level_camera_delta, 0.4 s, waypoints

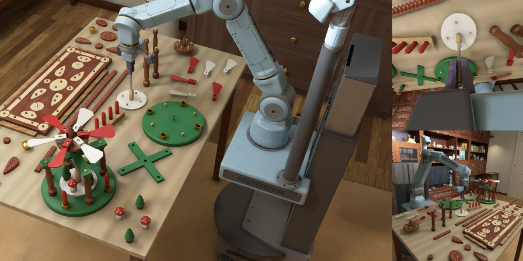R -156 1015 1350, 0 100 1, 35 0 94, 7. Base. Camera 1163, 5 69 72, 100 -8 0

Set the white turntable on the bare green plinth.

R517460487499500500494
